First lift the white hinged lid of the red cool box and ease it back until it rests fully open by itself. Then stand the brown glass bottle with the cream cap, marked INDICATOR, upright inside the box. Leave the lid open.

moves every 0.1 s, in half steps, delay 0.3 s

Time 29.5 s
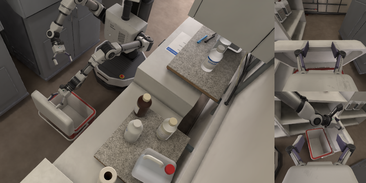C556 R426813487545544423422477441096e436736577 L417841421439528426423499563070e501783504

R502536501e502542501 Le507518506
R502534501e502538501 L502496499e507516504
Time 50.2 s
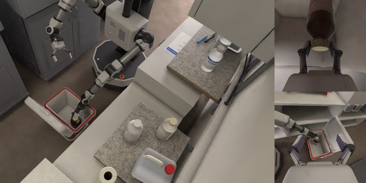C556 R427803487545544423422477441096e436727577 L449925432467583454581500442068e512830498

L503488503
L504466507
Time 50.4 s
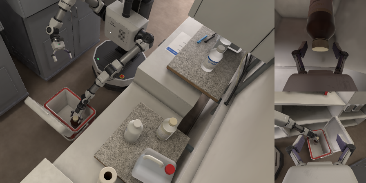C556 R426804487545544423422477441096e436727577 L449926433467583454581500442078e512830498

L506434510
L509408515
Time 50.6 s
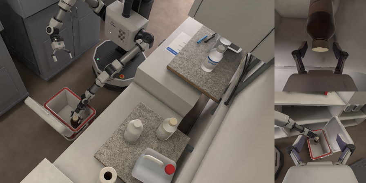C556 R426804487545544423422477441096e436727577 L449926433467583454581500442078e512830498

L510392515
L510384511501500498500
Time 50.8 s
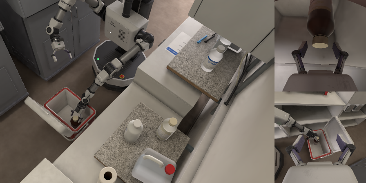C556 R426804487545544423422477441096e436727577 L449921433467582454581500442078e510824496

L510384509
L508384508
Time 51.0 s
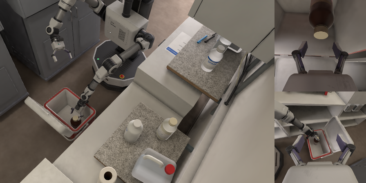C556 R426804487545544423422477441096e436727577 L449911434467582454581500442078e507811494

L509386506
L509390506
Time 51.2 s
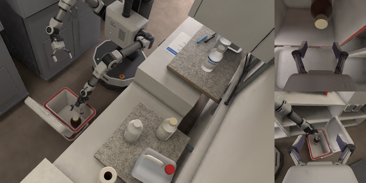C556 R426804487545544423422477441096e436727577 L450898434467582454581500442078e505797494

L507400506
L505414505
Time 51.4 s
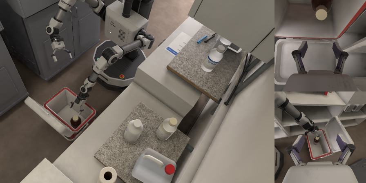C556 R426804487545544423422477441096e436727577 L450886435467582454581500442078e505785496

L503442505
L503474503
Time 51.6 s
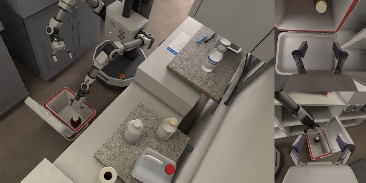C556 R426804487545544423422477441096e436727577 L450875435467582453581500442078e505775498

hold
hold
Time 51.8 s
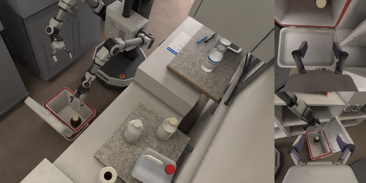C556 R426803487545544423422477441096e436727577 L451866435467582454581500442078e506767501

hold
hold
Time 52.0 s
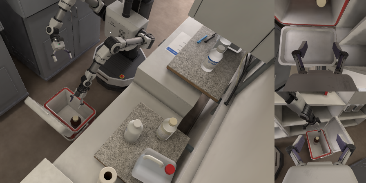C556 R426804487545544423422477441096e436727577 L451864435467583454581500442078e506764502

hold
hold
L500502500
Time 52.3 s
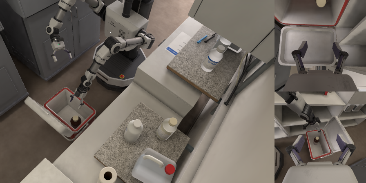C556 R426803487545544423422477441096e436727577 L451864435468583454581500442078e507764501

hold
hold
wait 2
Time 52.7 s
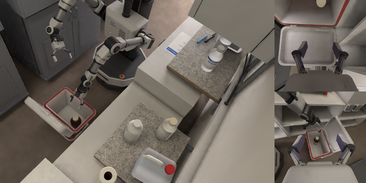C556 R426803487545544423422477441096e436727577 L451865435468583454581500442078e506764501

hold
hold
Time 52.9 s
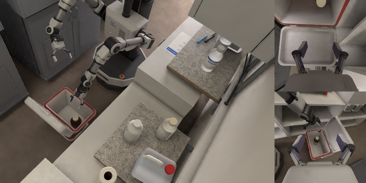C556 R426803487545544423422477441096e436727577 L451865435468583454581500442078e506764501

hold
hold
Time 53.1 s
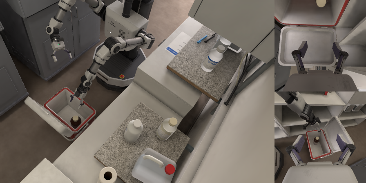C556 R426803487545544423422477441096e436727577 L451865435468583454581500442078e506764501

hold
hold
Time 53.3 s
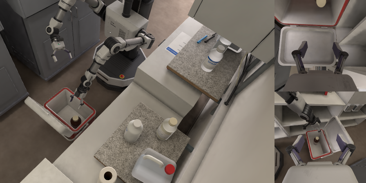C556 R426803487545544423422477441096e436727577 L451865435468583454581500442078e506764501

hold
hold
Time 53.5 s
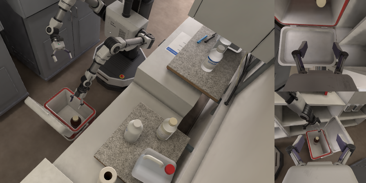C556 R426803487545544423422477441096e436727577 L451865435468583454581500442078e506764501

done
